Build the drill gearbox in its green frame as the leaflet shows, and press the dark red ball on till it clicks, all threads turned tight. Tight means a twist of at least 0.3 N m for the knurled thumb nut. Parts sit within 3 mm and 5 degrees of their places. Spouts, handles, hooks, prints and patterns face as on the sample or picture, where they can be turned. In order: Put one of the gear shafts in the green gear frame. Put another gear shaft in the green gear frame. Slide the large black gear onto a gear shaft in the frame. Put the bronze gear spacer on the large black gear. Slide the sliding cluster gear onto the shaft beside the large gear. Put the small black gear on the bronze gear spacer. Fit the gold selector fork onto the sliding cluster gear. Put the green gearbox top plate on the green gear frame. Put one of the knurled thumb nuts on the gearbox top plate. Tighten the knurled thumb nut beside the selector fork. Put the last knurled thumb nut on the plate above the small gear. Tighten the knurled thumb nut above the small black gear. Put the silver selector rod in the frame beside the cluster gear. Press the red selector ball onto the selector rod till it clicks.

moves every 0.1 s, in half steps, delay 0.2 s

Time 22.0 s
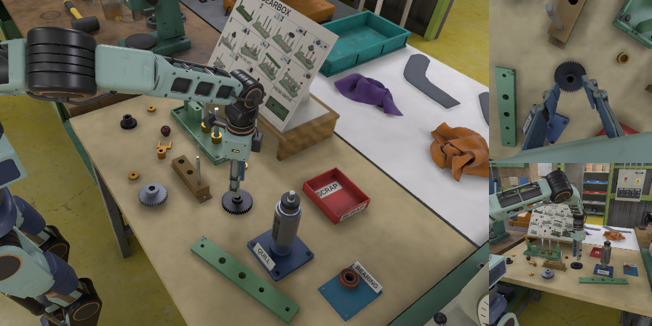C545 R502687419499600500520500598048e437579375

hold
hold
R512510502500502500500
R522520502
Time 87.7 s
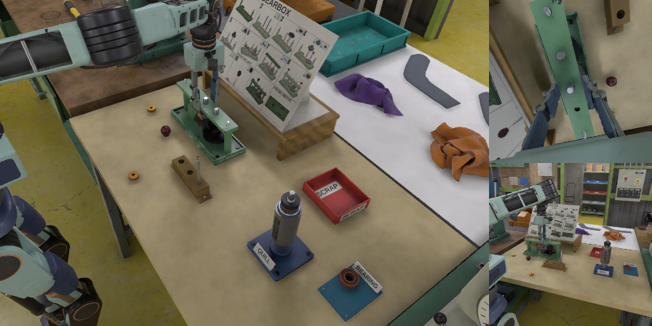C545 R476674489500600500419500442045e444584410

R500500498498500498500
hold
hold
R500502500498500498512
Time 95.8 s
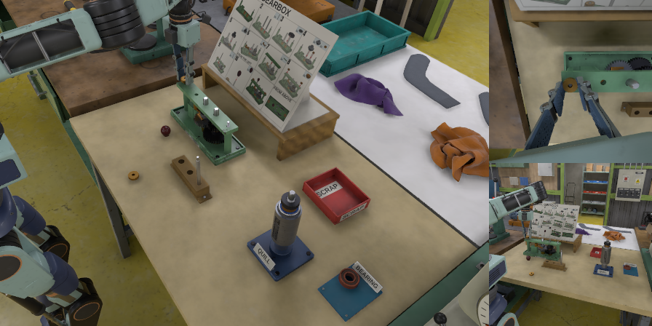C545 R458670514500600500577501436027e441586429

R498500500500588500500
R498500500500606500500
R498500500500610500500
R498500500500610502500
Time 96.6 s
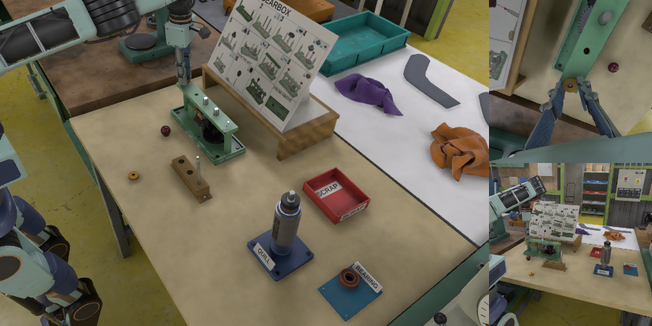C545 R458670515500600501457501410027e438580431

R498500500500610500500
R498500500500610500500e488476512
R498500500500610502500
R498500500500608502500
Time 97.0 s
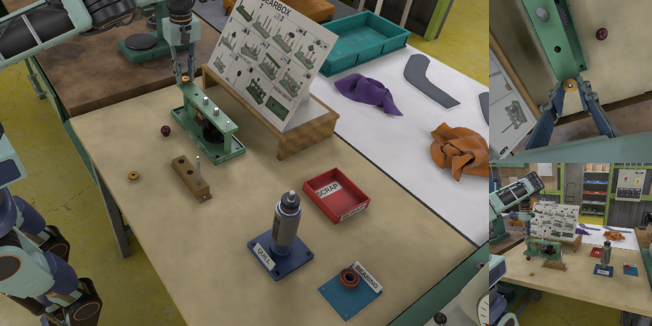C545 R458670515500600501405500468027e436576432

R498500500500606500500e494492506
R498500498500608500500
R500500498500610502500e502502500
R498500498500610502500
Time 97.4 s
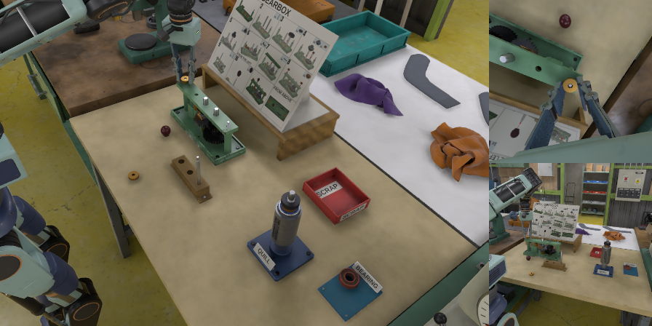C545 R458670515500600501411500546027e435573434

R498500498500608502500e500500500
R498500498500608502500e500502498
R498500498500608500500e504506496
R498500498500610500500
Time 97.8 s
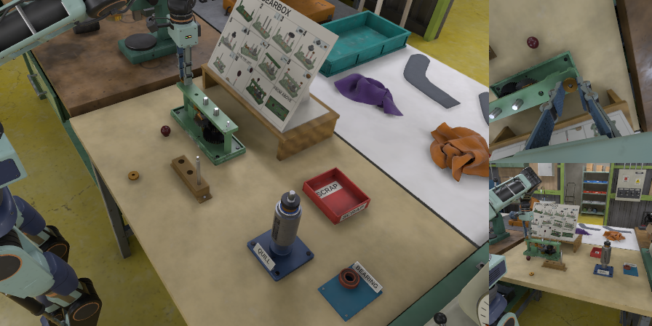C545 R458670515500600500472500596027e434573434

R498500498502608502500e502500496
R498500498500608500500e502504496
R498500498500606500500e504504494
R498500498502608500500
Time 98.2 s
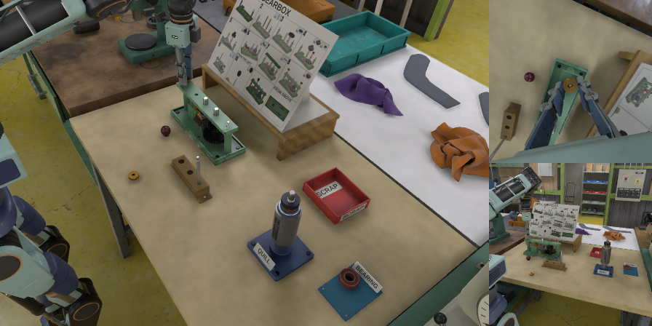C545 R458670515500600500550500586027e435573434

R498500498502602500500e496490502
R498500498500564500500
hold
hold
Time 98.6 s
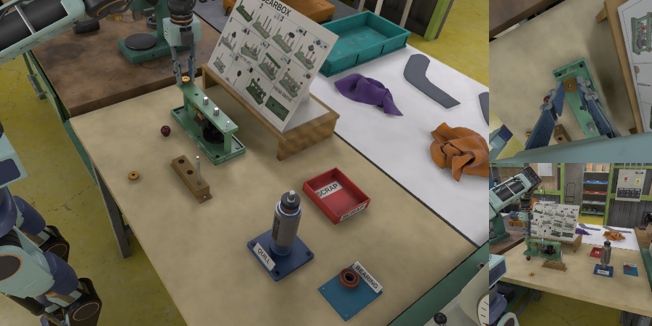C545 R458670514500600500593500537027e434572434

hold
R498500500500500500510
hold
hold
hold
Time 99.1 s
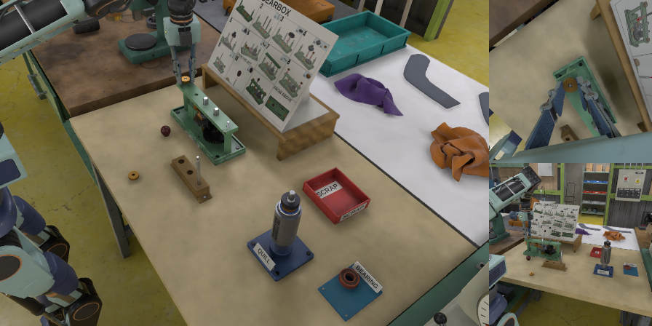C545 R458670514500600500594500535029e434572434

R502500500500474500500
R502500500500428500500
R502500500500394500500
R500500502500382500500
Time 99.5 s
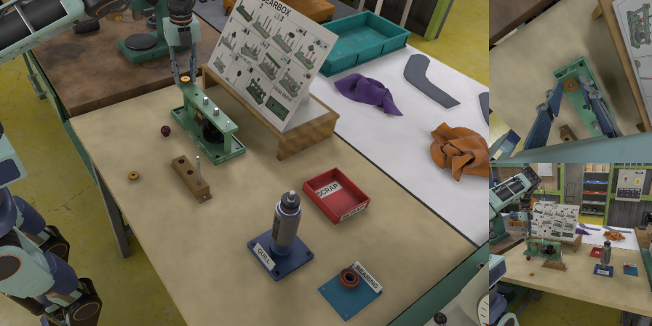C545 R458670514499600500588500548037e435574433

R500500502500382500500
R500500502500384500500
R500500502500384500500
R500502502500382500500
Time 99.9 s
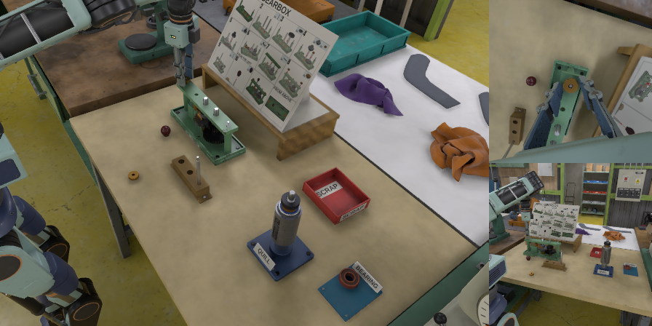C545 R458670515500600500521500598037e438578431

R500500500500382500500
R498500500500384500500
R498500500500384500500
R498502502500384500500
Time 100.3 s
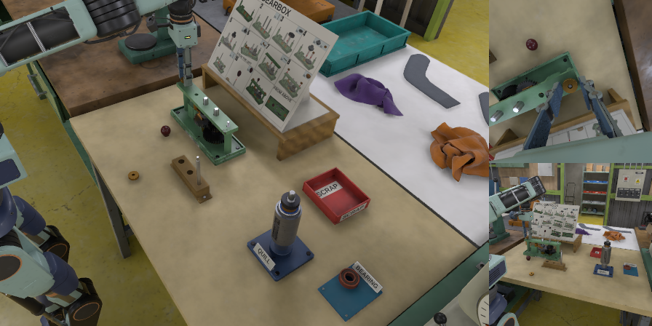C545 R458670515500600500438500578037e440583430

R498500500500384500500e502506500
R498500500500384500500
R498500500500382500500
R500500500500384500500e498492502
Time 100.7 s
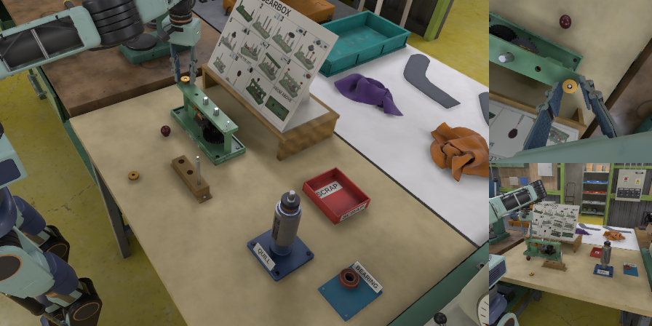C545 R458670515500600500400500503037e440585429

R500500498500384500500
R498498500500384500500
R500500498500384500500e500500498
R502500498500382500500e496488498
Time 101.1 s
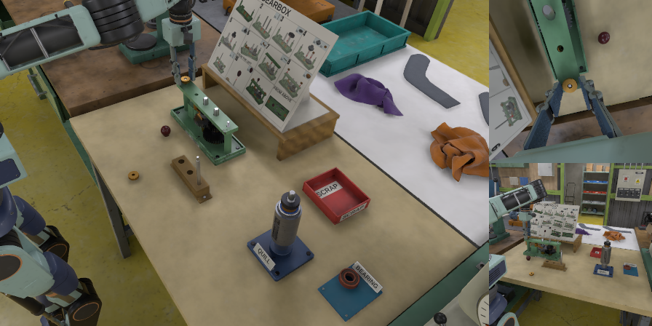C545 R457670515499600500433500426037e441586429

R500498498500384500500
R500500500500384500500e498496498
R502502500502382500500
R500500500502382500500
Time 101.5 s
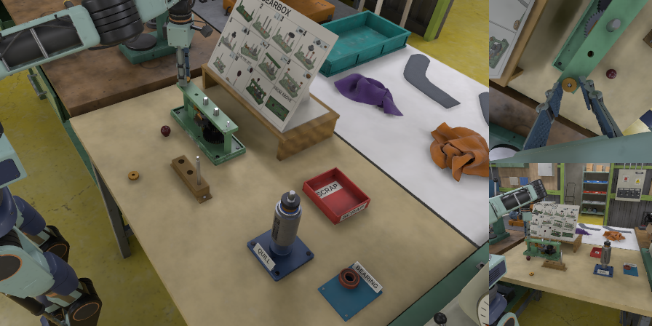C545 R457670514499600500514500401037e440585429

R500500498500408500500
R500500498500454500500
hold
hold
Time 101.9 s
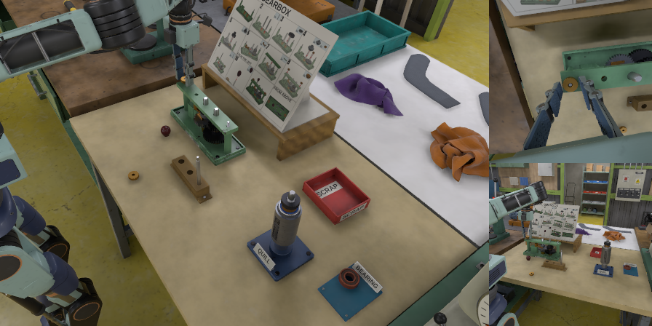C545 R457670514499600500576501435037e441587428

hold
R500500500500500500463
hold
hold
hold
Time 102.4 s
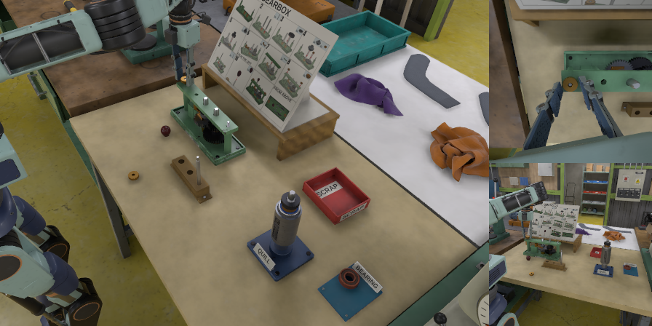C545 R457670514499600501577501437033e441587428

hold
hold
R500500500500524500500
R500500502500568500500
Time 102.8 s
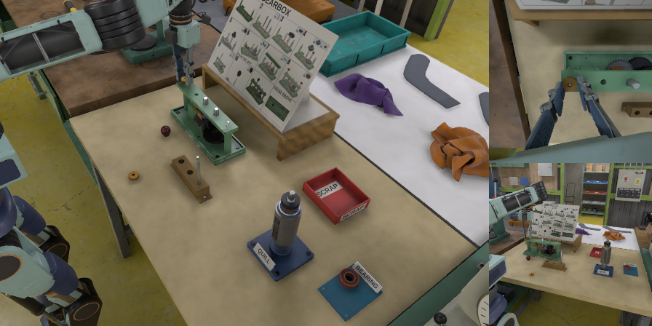C545 R458670514499600501577501437027e441587428

R500500502498596500500
R500500502498606500500
R500500500500608500500
R500500500498610500500
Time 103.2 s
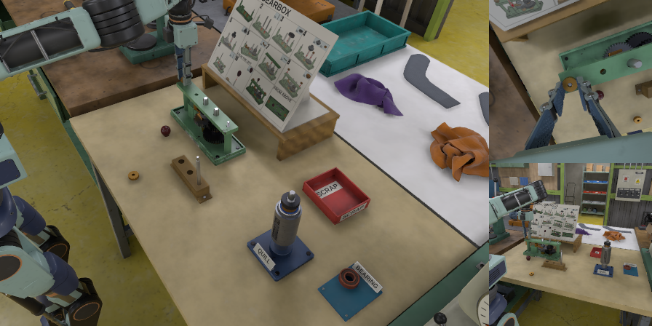C545 R457670514499600501536501407027e440584429

R502500500498608500500
R502500500498608500500e488476512
R502500498498608500500
R502500498498608500500
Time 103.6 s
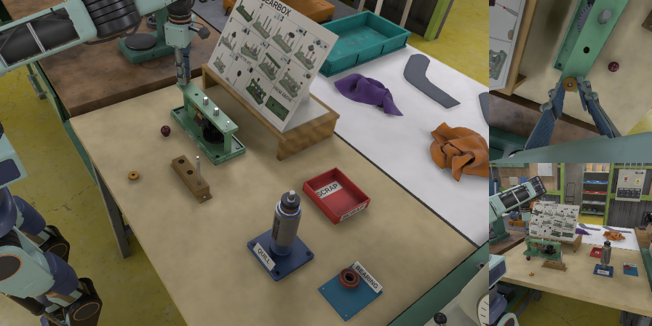C545 R457670515500600501457501410026e438579431

R500500498498608502500
R500500496500608502500
R500500496500608502500
R500500496498608502500
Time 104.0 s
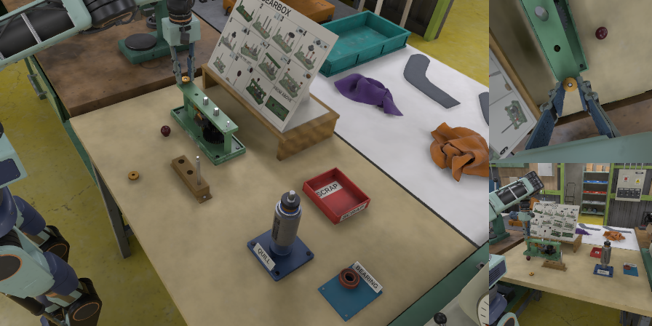C545 R458670515500600501405500468026e436575433

R500500496498608502500e494494506
R498500496498608502500e500502500
R498500496500608502500e502504498
R498500496500610502500
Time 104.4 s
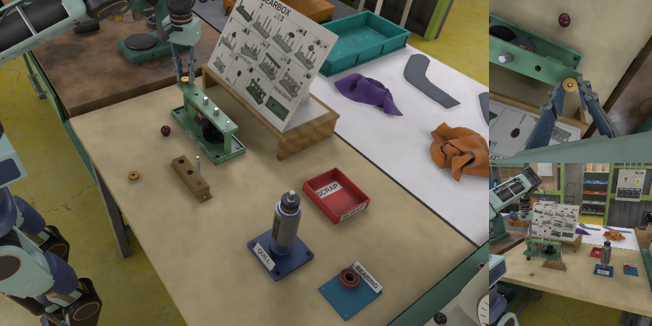C545 R458670515501600501412500547026e435573434

R496500496500608504500e502502498
R496500496500606502500
R496500496502608502500e504504494
R496500498502606502500
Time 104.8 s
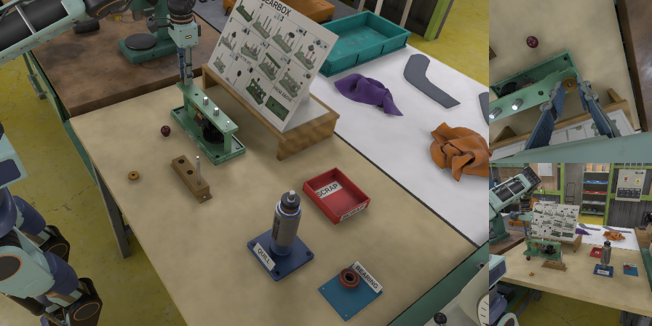C545 R459670515501600500473500596026e434573435

R494500498502606502500e504504492
R494500498502608500500
R494500500502610500500e506504492
R494500500502608500500
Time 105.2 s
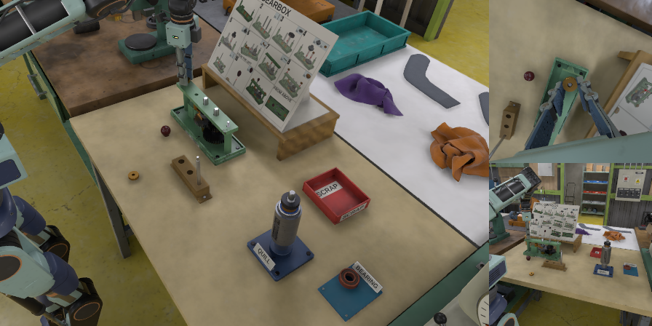C545 R459670514500600500550500587026e434573434

R496500500502584500500
R496500502500540500500
hold
hold
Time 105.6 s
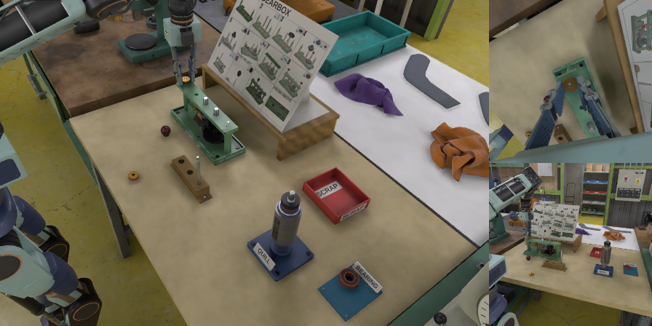C545 R458670514499600500593501536026e434572434

R498500502500500500510
hold
hold
hold
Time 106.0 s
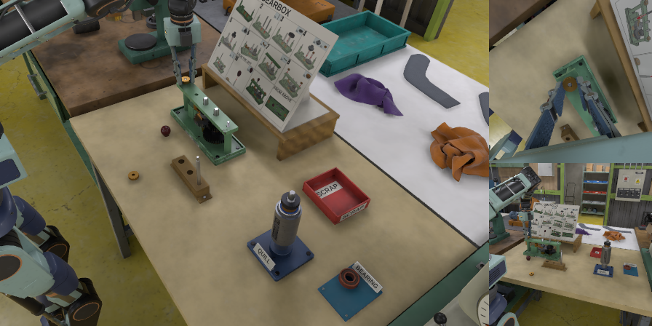C545 R458670514499600500594501534029e434572434

R500500500500490500500
R500500500502450500500
R500500500502408500500
R502500500500388500500
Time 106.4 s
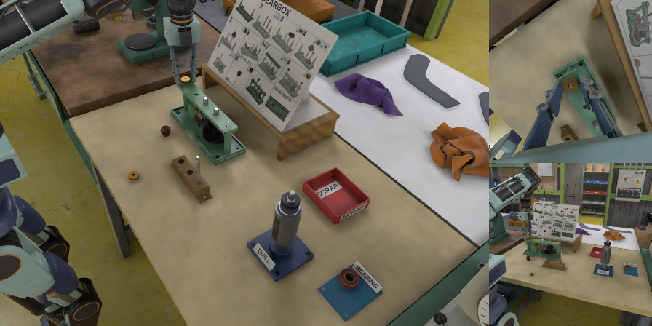C545 R458670514499600500591501541037e435573434

R502500502500384500500
R500502502500384500500
R500502500500382500500
R500500502500384500500
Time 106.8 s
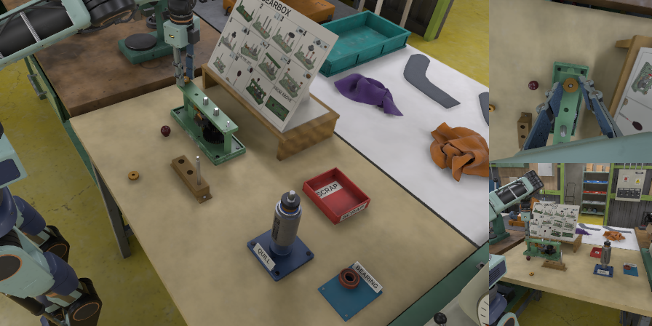C545 R458670515499600500531500595037e438578432

R500500502500382500500
R498500500500382500500
R498500500500384500500
R498500500502382500500
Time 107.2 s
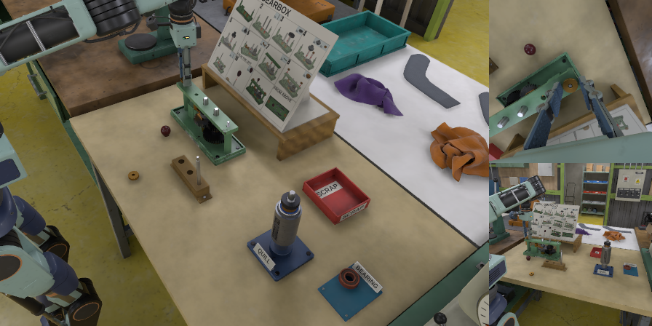C545 R458670515499600500448500585037e439582430

R498502500500384500500
R498500500500384500500e500502502
R498500502500382500500
R500500500500382500500e498496500
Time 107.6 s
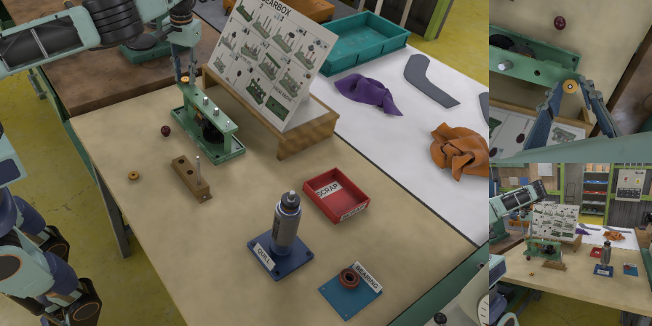C545 R458670515499600500401499514037e440585430

R500500500500384500500e498494500
R498500500502384500500
R498500498500384500500e500498496
R500500498500384500500e498494500
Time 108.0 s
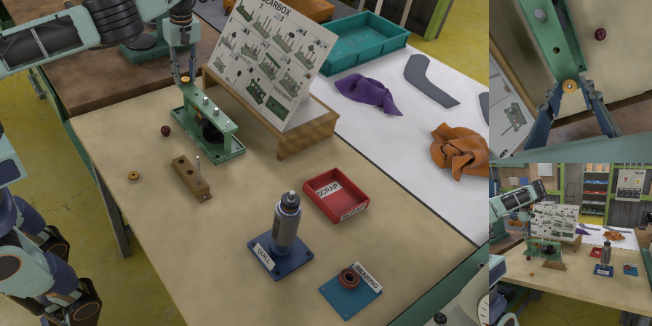C545 R458670515499600500426500433037e441585429

R500498500500384500500
R500500498500384500500e502506496
R502502498502382500500e500496498
R502500498502382500500
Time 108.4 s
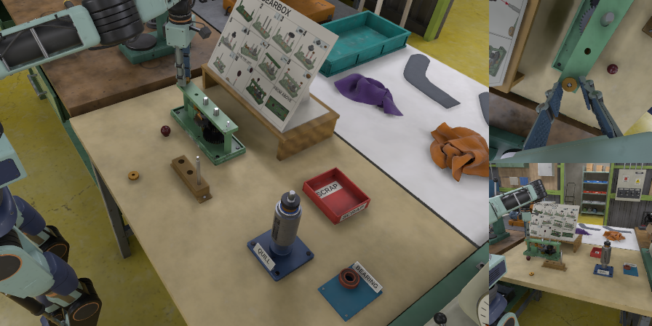C545 R457670515499600500503500400037e441585429

R502500500500390500500
R500500500500432500500
R500500500500476500500
hold
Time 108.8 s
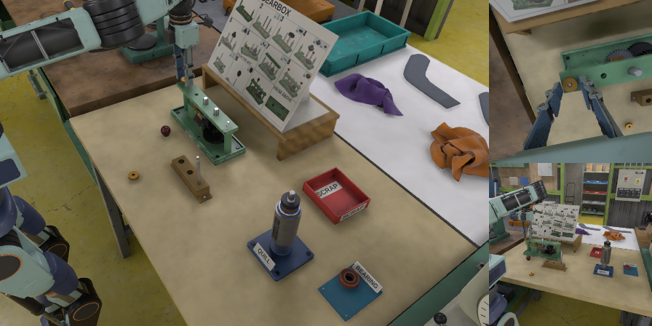C545 R458670514499600500574501433037e441587429

hold
R500500500500500500463
hold
hold
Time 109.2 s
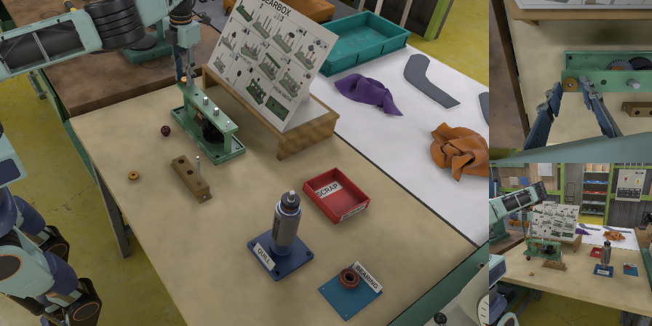C545 R458670514499600500577501437037e441587428

hold
hold
hold
R500500500500508500500
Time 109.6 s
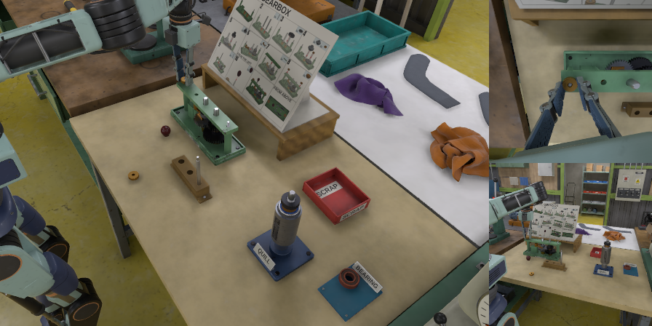C545 R458670514499600500577501437027e441587428

R500500500500546500500
R500500502500586500500
R500500502500602500500
R500500502500608500500
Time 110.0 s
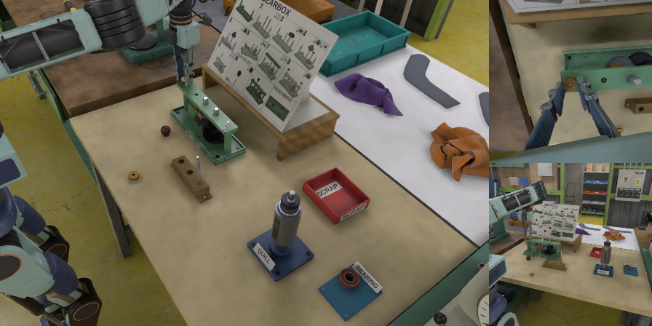C545 R457670514499600500561501421026e441585429

R500500500498608500500
R500500500498610500500
R502500500500606500500
R502500498498606500500
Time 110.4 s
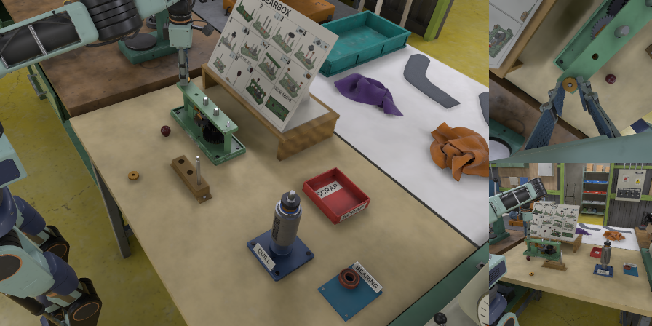C545 R457670515499600501485501401026e439581430

R502500498498610500500
R500500498498608500500e486474512
R500500498498608500500
R500500496498606502500
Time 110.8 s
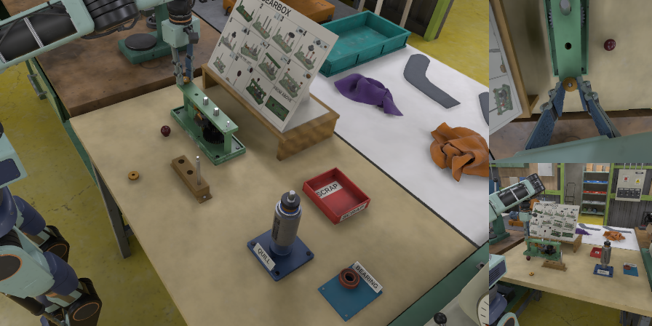C545 R458670515500600501418500442026e437577432

R500500496500608502500
R500500496498608502500e494492504
R498500496498606502500
R498500496500606502500e502504498
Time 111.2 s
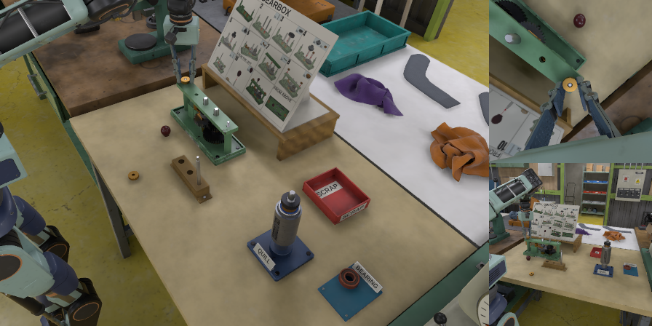C545 R458670515500600501402500519026e435573434

R498500496500608502500
R496500496500610502500e502502496
R496500496500610502500e502502496
R496500496500608502500e504504494
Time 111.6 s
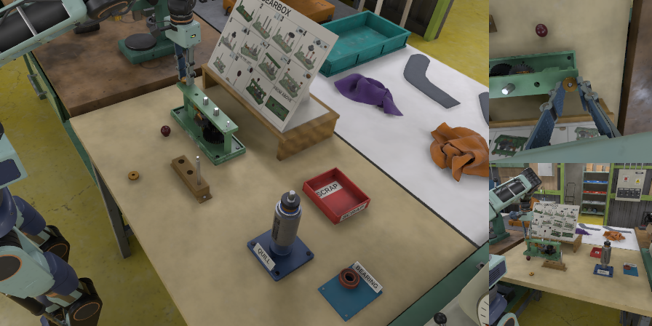C545 R459670515500600500445500583026e434573434

R496500496500608502500e502500496
R494500498502606502500e504502494
R494500498502608502500e502500494
R494500498502608500500e498494498
